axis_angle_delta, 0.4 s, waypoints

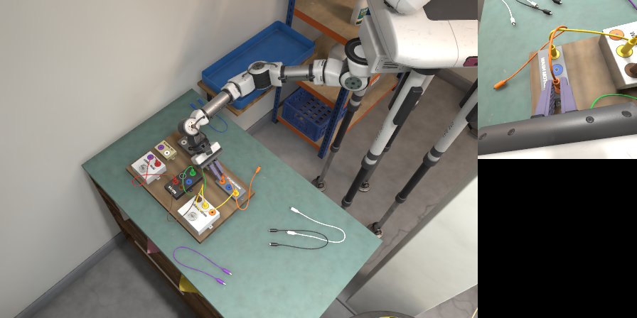R 743 255 76, -49 53 -69, 74 68 0, 11. Base. Camera 741 1018 1385, -5 -54 -84, -100 5 2

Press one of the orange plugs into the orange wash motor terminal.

position: 0.0 0.0 -1.1; rotation: 0.57 0.23 -0.79 0.1; gripper: 0.0
base: 0.0 0.0 0.0
